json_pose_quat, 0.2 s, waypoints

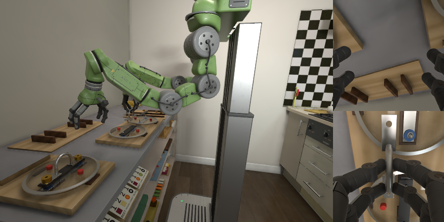R 490 -19 128, 0 -1 -100, -100 -2 0, 4, tips 18 -9 146, 18 11 146, -18 10 146, -18 -10 146. L 518 337 150, 32 -13 -94, 39 92 0, 96, tips 18 56 146, 18 -56 146, -18 -55 147, -18 56 147. Base. Camera 71 898 344, 20 -96 -22, -98 -21 3
{"right": {"position": [0.490, -0.019, 0.128], "rotation": [0.001, 0.714, -0.700, 0.004], "gripper": 0.004, "thumb": [0.018, -0.009, 0.146], "index": [0.018, 0.011, 0.146], "middle": [-0.018, 0.010, 0.146], "ring": [-0.018, -0.010, 0.146]}, "left": {"position": [0.518, 0.337, 0.150], "rotation": [0.172, 0.194, 0.965, -0.034], "gripper": 0.096, "thumb": [0.018, 0.056, 0.146], "index": [0.018, -0.056, 0.146], "middle": [-0.018, -0.055, 0.147], "ring": [-0.018, 0.056, 0.147]}, "base": [0.000, 0.000, 0.000]}

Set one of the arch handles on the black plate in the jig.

{"right": {"position": [0.462, 0.075, 0.128], "rotation": [-0.001, 0.723, -0.691, 0.001], "gripper": 0.000, "thumb": [0.018, 0.007, 0.138], "index": [0.018, -0.013, 0.134], "middle": [-0.018, -0.012, 0.134], "ring": [-0.018, 0.013, 0.134]}, "left": {"position": [0.519, 0.337, 0.150], "rotation": [0.173, 0.199, 0.964, -0.034], "middle": [-0.018, -0.056, 0.147], "ring": [-0.018, 0.055, 0.147]}}
